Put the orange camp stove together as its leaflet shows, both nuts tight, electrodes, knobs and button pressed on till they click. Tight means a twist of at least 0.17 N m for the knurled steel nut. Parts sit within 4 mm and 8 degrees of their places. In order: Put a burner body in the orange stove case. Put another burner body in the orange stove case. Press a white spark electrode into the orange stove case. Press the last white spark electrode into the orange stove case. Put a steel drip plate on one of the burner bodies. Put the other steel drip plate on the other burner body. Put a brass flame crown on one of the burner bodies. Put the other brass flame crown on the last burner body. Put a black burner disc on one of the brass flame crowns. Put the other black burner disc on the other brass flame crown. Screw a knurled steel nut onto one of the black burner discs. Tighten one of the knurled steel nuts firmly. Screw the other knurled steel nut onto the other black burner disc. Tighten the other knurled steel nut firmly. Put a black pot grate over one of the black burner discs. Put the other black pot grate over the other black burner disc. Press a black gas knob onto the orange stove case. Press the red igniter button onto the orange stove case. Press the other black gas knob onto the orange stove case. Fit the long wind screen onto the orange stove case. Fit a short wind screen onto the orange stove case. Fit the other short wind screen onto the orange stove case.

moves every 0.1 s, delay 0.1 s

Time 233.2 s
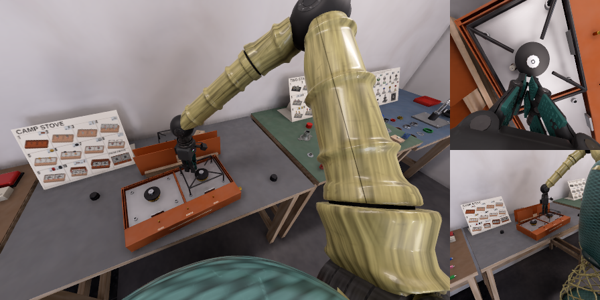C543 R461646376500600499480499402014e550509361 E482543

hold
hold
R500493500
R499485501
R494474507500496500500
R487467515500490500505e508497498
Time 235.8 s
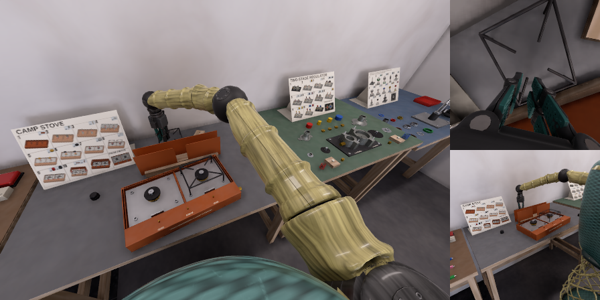C543 R411651440501600499594499467021e505563371 E482543

hold
hold
R500506500500499501500
R501513499
R501517499e502512502
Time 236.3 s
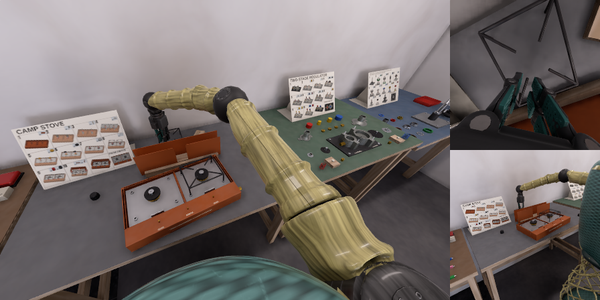C543 R411653440500600499595500468021e505564371 E482543

R500515500
R500509500
hold
hold
R500500500501500500479
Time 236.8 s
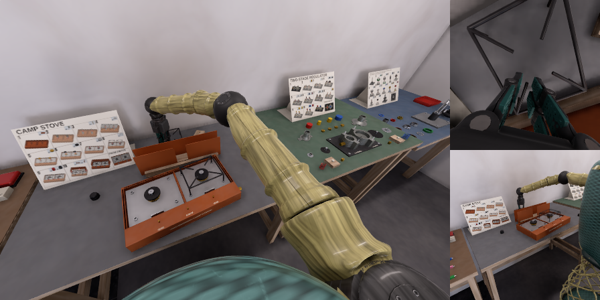C543 R412658440500600499595500468021e505568372 E482543

R500500500
hold
hold
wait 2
R500492500
R500483499
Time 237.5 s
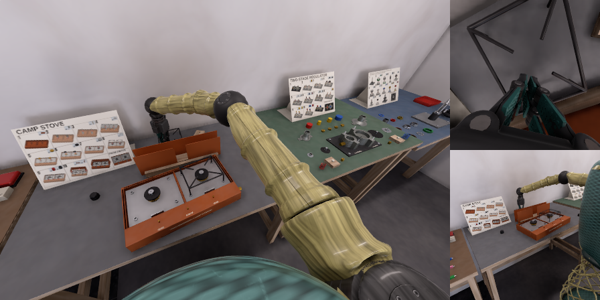C543 R412658440500600500595500468005e506568372 E482543

R499467499500501500500
R498454497500503500500
R497444495500506500500e505469497
R495440491500511500500e503468496
R492442484500517500500e502464493
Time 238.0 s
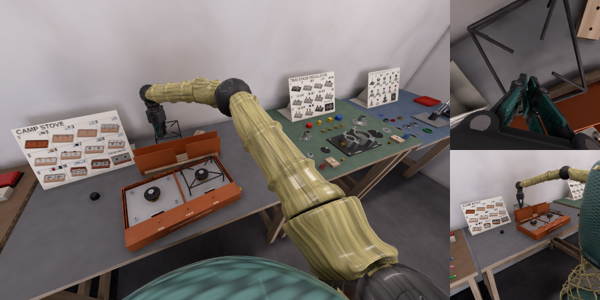C543 R411639438499600500593501463005e508556371 E482543

R490447476500521499500e502462490
R490459468500524499500
R492473462500526500500
R494484455499526500500
R497490450499526500500e511469492
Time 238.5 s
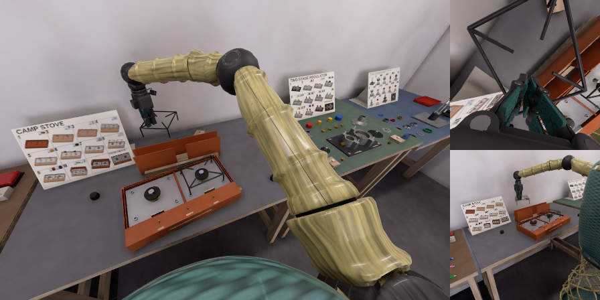C543 R406615425499600500570501429005e510536367 E482543

R498494445500527500500e511469491
R500497440500526500500e509467488
R503502438499524499500e506468486
R504507438499523499500e503471485
R505513439499521500500e500474485
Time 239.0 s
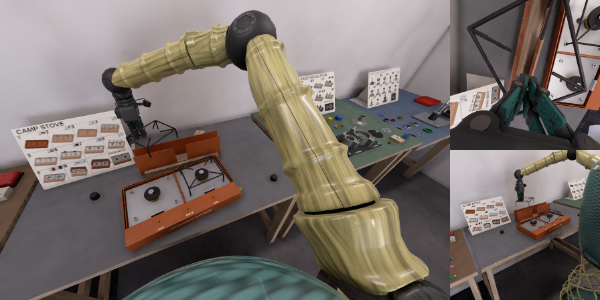C543 R406613394499600501528501404005e516518360 E482543

R506518440499520500500e496477484
R507524442499518499500e491481485
R507530445499516499500e486486486
R506537453499513499500e482493488
R505540462499511499500e479500491
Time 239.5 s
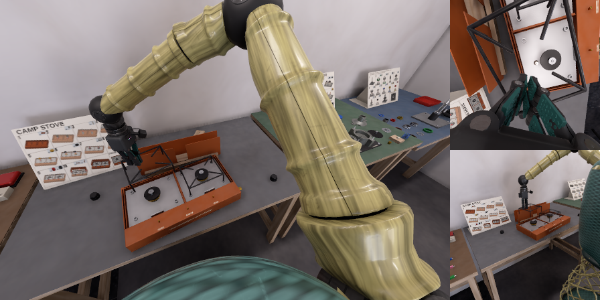C543 R409624363499600500491500400005e513506352 E482543

R503536475499507500500e481505495
R502528486500503500500e486507499
R502518494
R501510498
R500504499
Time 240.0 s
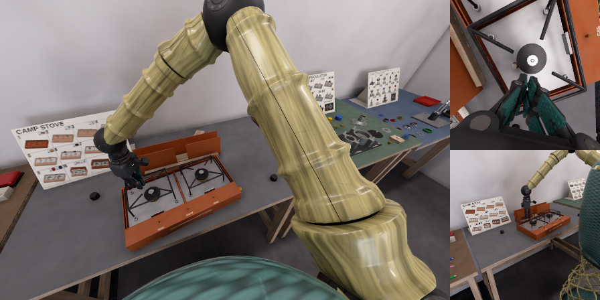C543 R410641350499600500480500402005e504507349 E482543

hold
hold
hold
R500500500500501499500
R500501500
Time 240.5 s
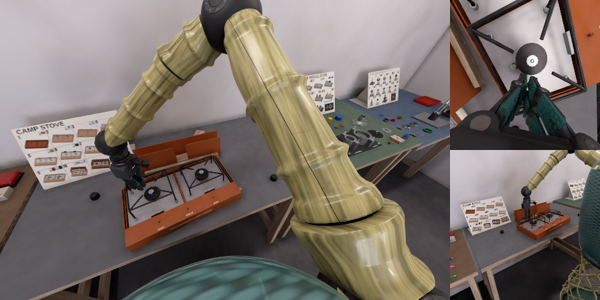C543 R410643350499600500480500402005e503508350 E482543

R500502500
R501503500
R501504500
R500505499
R500505499
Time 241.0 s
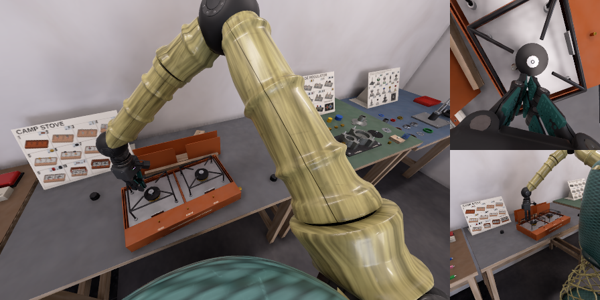C543 R410645350500600500479500402005e502509350 E482543

R500505500
R500504500
R500503500
R500499500500500500500
hold
hold
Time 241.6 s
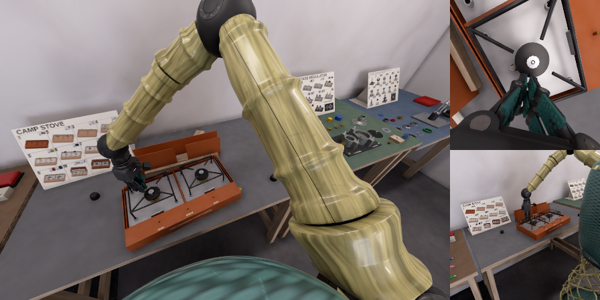C543 R410646350500600500479500402005e501510350 E482543

hold
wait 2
R500500499500500500514
R500500499500500500508
hold
hold
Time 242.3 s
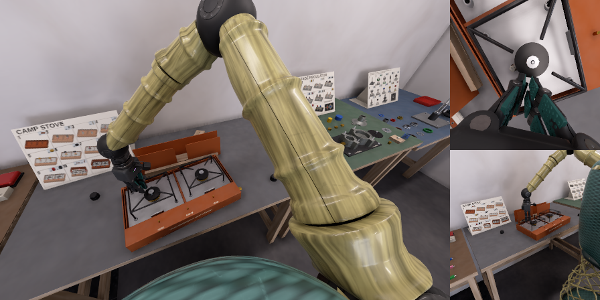C543 R410646350500600500479500402015e501510350 E482543

hold
hold
R501493500
R504485501
R518478504
R534476507500499500507e537481503
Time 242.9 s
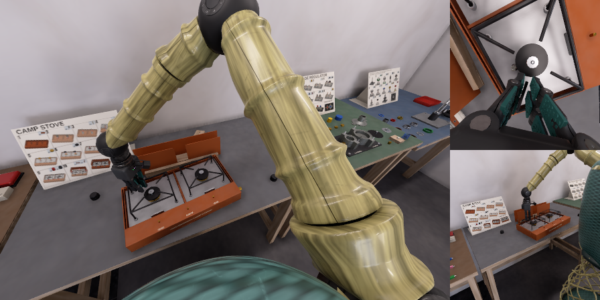C543 R411643350500600500479500402014e503508349 E482543

R548479510e548481505
R557485512499500500514e552482504
R560491512e554485503
R560495512500499499507e553488502
R561498513e553491502
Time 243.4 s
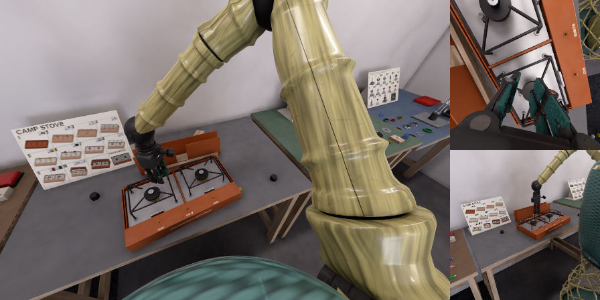C543 R440634356499600500480500402031e534496351 E482543

R562500513500500499506e553493501
R562502513e553495499
R561504513500499499507e553498497
R561505513e553500496
R562505512500499499504e553502495
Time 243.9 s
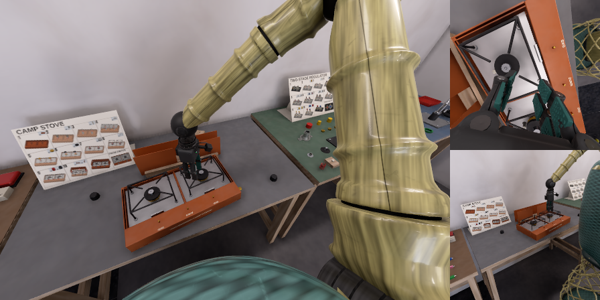C543 R471634362499600500481500402049e558494350 E482543

R562506512e553503493
R562506513e553505490
R561507513e553508488
R561507513e554509486
R561509513500499499500e552511485
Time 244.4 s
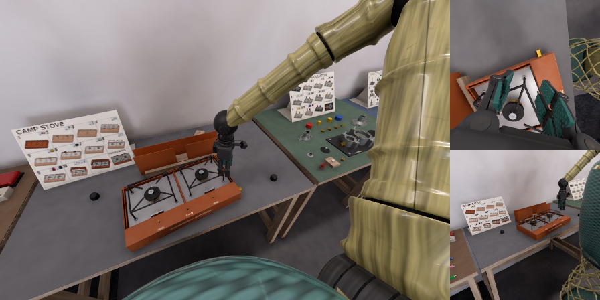C543 R504637369499600500482500402053e589497345 E482543

R561511513e550513484
R560513513e548515483
R560515512e546517482
R559519512e542519483
R557522512500499498500e537520485
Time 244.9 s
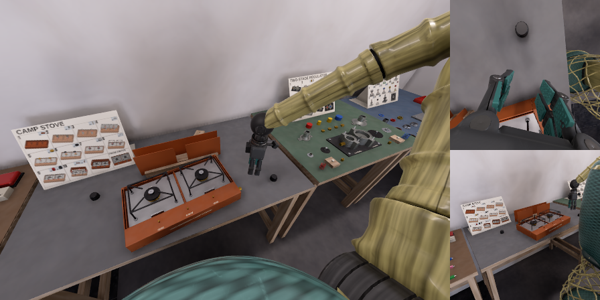C543 R537644375499600500483499401053e618506336 E482543

R549524511e528519490
R539525508e519517495
R524522506
R512516503
R504509501
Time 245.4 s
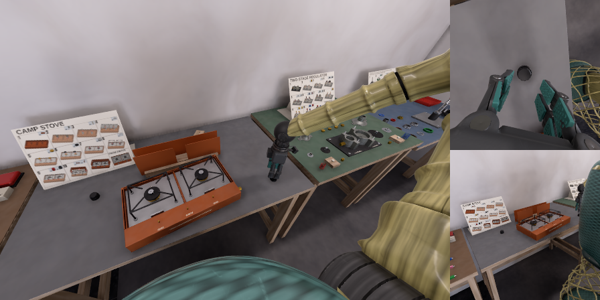C543 R560657380499600499484499401053e632516331 E482543

R501504500
hold
hold
hold
hold
hold
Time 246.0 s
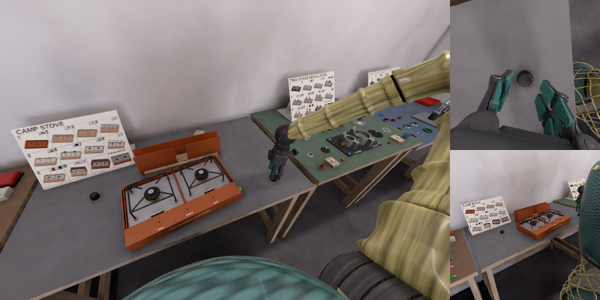C543 R562659380500600500484500401054e632517332 E482543

R501503500
R503508500500499501500
R503515500
R503520500e499511509
R501517500e498510509
R500511500e498506506
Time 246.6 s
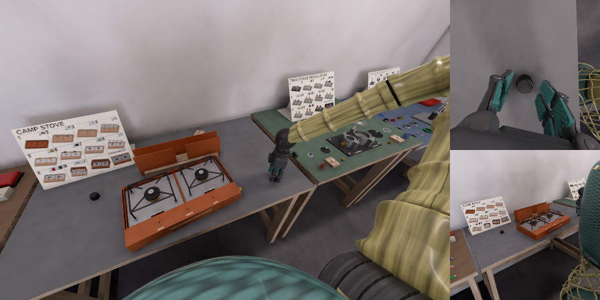C543 R563665381499600499485499401053e632520335 E482543

R499505499e498503503
hold
hold
R500499500
R500500500500500500469
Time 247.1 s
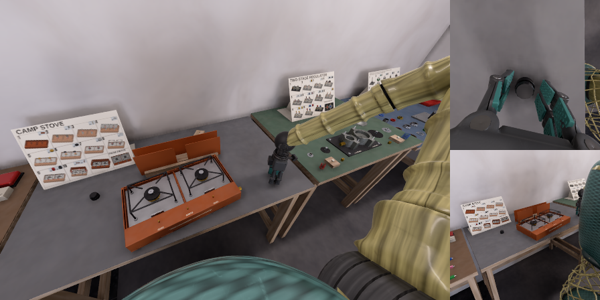C543 R563668381499600500485499401053e631522336 E482543

hold
hold
hold
hold
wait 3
R497493498
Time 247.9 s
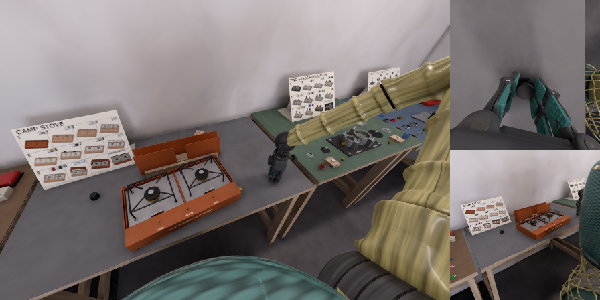C543 R563669381499600499485499401031e631522336 E482543

R493486496
R482478491e494486496
R470473486500499500500e487482499
R459473480500498499500e478479505
R451475477500497500500e471479509
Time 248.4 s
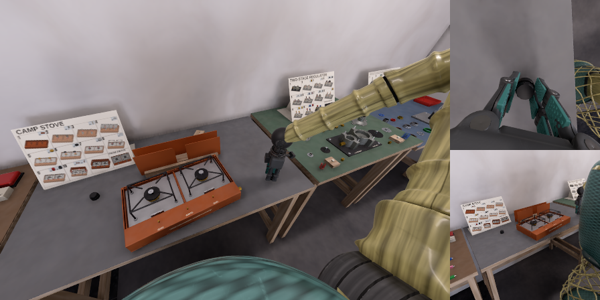C543 R555660377499600500485500401031e628516335 E482543

R447479476e465480512
R446482475499498501500e461481514
R446486474499497501500e458483515
R445488473e455485515
R444490473500498501500e451487515
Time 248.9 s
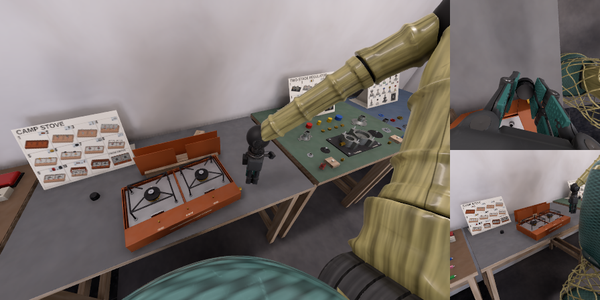C543 R525649362500600500490500400031e602502343 E482543

R444492473500497501500e448489515
R447496475e448492514
R450499476499498501500e449495512
R459502480e456499510
R468505485499499501500e465502509
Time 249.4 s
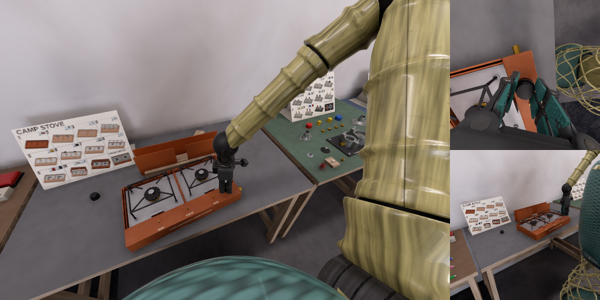C543 R499646350500600500494500400031e578497349 E482543

R479507491500499501500e475503507
R487508494500499501500
R493506497
R497503499
hold
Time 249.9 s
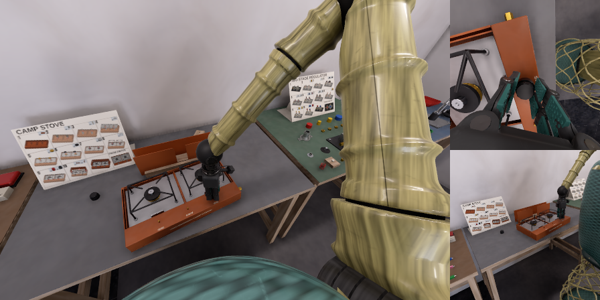C543 R488649345500600500496500400031e564498353 E482543

R500501500
hold
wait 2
R500500500
hold
R500502501
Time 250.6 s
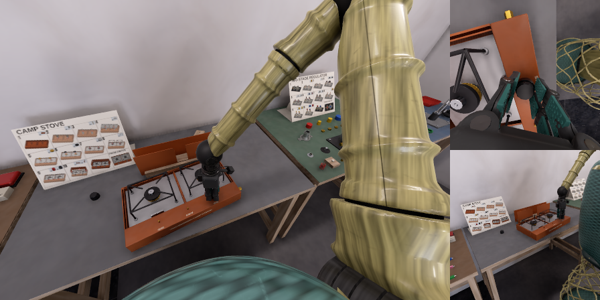C543 R488650345500600500496500400031e564499353 E482543

R500504500
R500506500
R500506500
R500505500
R500505499
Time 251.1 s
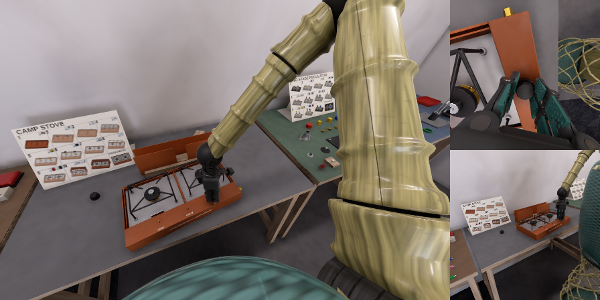C543 R488652345500600499496499400031e562500354 E482543

R500505499
R500505500
R500506500
R500500500
hold
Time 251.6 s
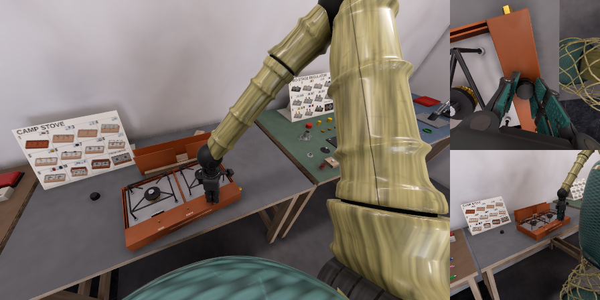C543 R488654345499600500496500400031e561500355 E482543

hold
hold
hold
hold
R500500500500500500515
R500500500500500500513
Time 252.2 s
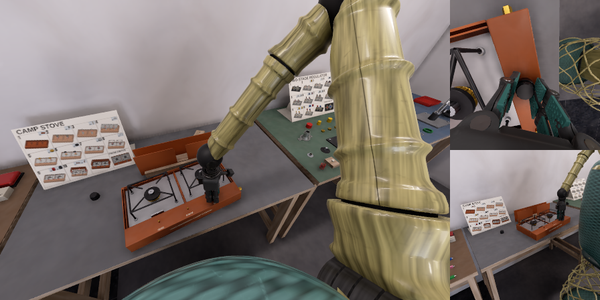C543 R488654345499600500496499400031e561500355 E482543

hold
hold
hold
hold
R500494500
R500485500
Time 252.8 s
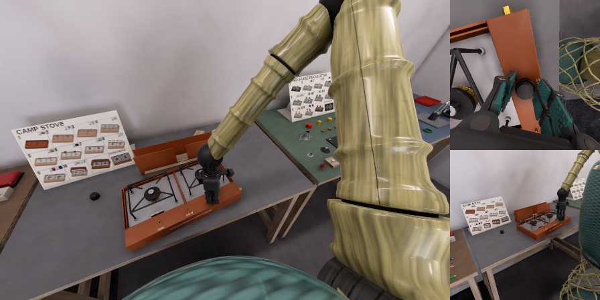C543 R488654345499600500496500400044e561500355 E482543

R500473501
R499466505e527488487
R497465521e531495491
R496470539500499500504e529503497
R495477552e523509503
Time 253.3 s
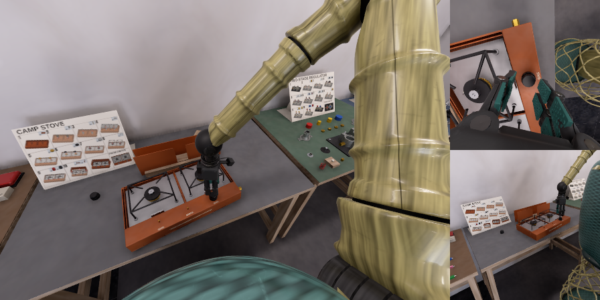C543 R488639349499600500496500400044e572495349 E482543

R494482558e515513507
R494486560e508515509
R494488560500499500500e503516511
R494491561e498517513
R494494562501499500500e494517514
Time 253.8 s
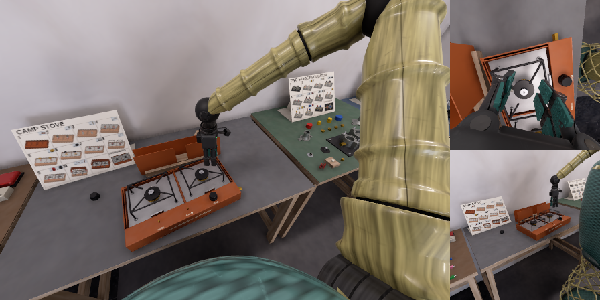C543 R484629383499600499498499400048e580504354 E482543

R494496562501499500504e491518514
R494497562e487519515
R494498561501499499500e484521516
R493498561501499499497e482522516
R493499562502499500500e479522516
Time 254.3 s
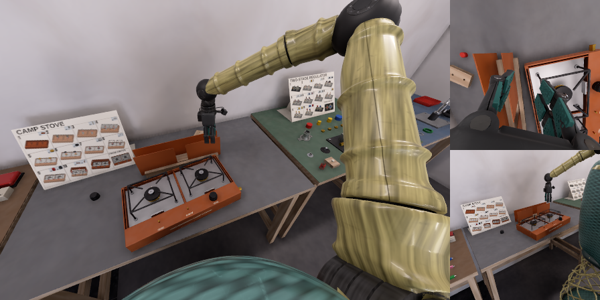C543 R482627414500600498499498400052e574513361 E482543

R494500562e477524516
R493503561501499500500e473527516
R494509560e470532517
R494521556e469538517
R494533549502499500500
